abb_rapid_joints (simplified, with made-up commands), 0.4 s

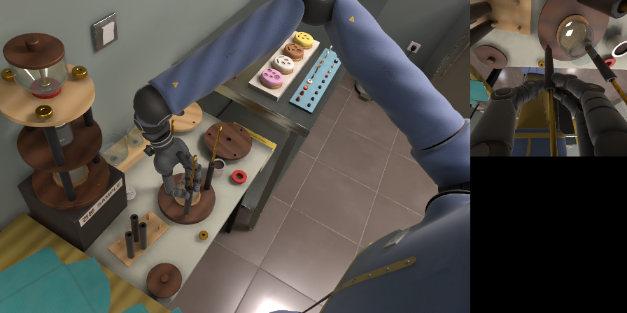R joints 115 1 -128 91 -65 50 -109, 652 64 926, -45 -15 -88, 20 -98 6, 9, tips 0 -17 176, 15 14 178, -15 15 179. Torso joints 649. Camera 298 517 1816, 29 -56 -77, -75 -64 18
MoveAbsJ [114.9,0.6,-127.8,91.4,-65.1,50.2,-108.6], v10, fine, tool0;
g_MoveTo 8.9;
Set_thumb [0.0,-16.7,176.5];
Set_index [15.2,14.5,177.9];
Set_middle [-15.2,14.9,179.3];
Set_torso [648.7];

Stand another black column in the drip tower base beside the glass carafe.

MoveAbsJ [112.9,0.6,-128.2,91.0,-64.2,48.4,-108.0], v80, fine, tool0;
g_MoveTo 0.0;
Set_thumb [0.0,-8.4,173.6];
Set_index [15.2,7.8,176.2];
Set_middle [-15.2,7.4,176.2];
